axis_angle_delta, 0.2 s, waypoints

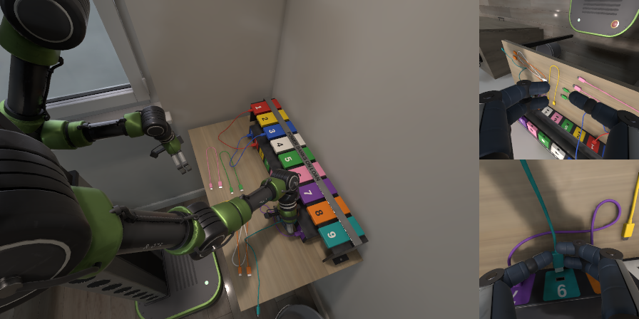R 531 -105 21, 2 6 -100, 2 100 6, 8, tips 0 -17 128, 12 4 131, -12 12 131. L 230 158 166, 24 -53 -82, 0 84 -54, 25, tips 0 22 130, 12 -20 130, -12 -21 131. Base. Camera 254 -355 910, 20 54 -82, 94 -33 1

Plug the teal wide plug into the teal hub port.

right position: 0.0 0.0 0.0; gripper: 0.0; thumb: 0.0 0.4 -0.2; index: 0.0 -0.4 -0.2; middle: 0.0 -0.3 -0.2
left position: 0.0 0.0 0.0; gripper: 2.5; thumb: 0.0 0.0 0.0; index: 0.0 0.0 0.0; middle: 0.0 0.0 0.0
